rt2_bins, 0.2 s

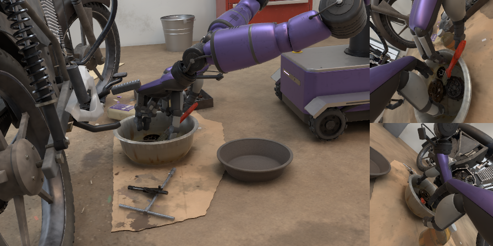R 841 102 119, 33 15 -93, 64 69 33, 52, tips 27 42 217, 37 120 219, 7 121 219, -22 120 213, -48 124 191. L 933 241 105, 27 17 -95, -63 78 -4, 135, tips 26 -2 218, 42 -162 219, 11 -163 219, -17 -70 116, -37 -69 104. Camera 928 1676 701, -6 -93 -37, -99 9 -6

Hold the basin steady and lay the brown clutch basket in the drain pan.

0 129 128 122 128 129 129 188 127 124 130 128 129 129 128 128 129 128 128 128 128 128 128 144 131 112 126 138 116 51 128 128 128 128 128 128 128 128 128 128 128 128 128 128 128
